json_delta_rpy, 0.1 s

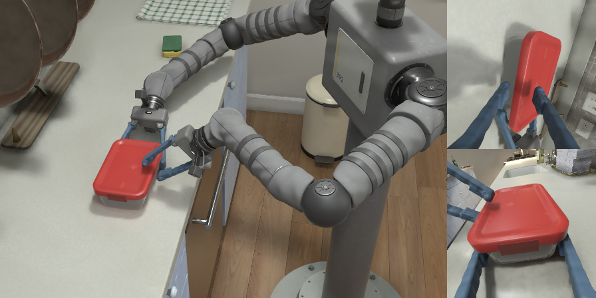R 658 -122 23, 47 82 -33, 87 -50 1, 121. L 632 -23 72, 66 -38 -64, 56 -32 77, 42. Camera 862 1173 1171, -25 -72 -65, -94 33 -1

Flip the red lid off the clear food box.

{"right": {"grip": 0.81}, "left": {"position": {"x": 2.2, "y": -1.2, "z": 0.7}, "rotation": {"roll": 0.0, "pitch": 0.0, "yaw": -0.3}}}
